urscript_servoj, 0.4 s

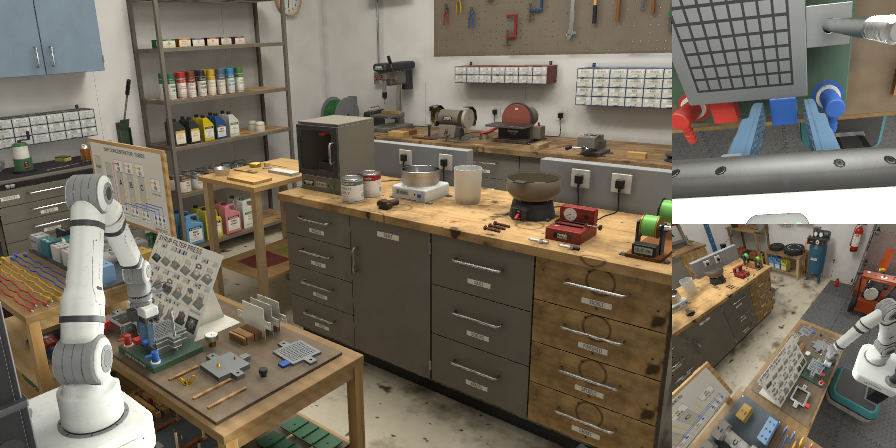R joints -43 21 127 0 31 43, 360 277 91, 1 0 -100, -1 -100 0, 37. Torso joints 418. Base. Camera -426 -1359 954, 68 68 -29, 70 -72 -5
servoj([-0.7468, 0.3740, 2.2199, -0.0049, 0.5426, 0.7561])
rq_move(168)
set_torso([0.418])
set_base([0.000, 0.000, 0.0000])

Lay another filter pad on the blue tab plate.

servoj([-0.6881, 0.2533, 2.1924, -0.0110, 0.6946, 0.5122])
set_base([0.000, 0.000, -0.0001])
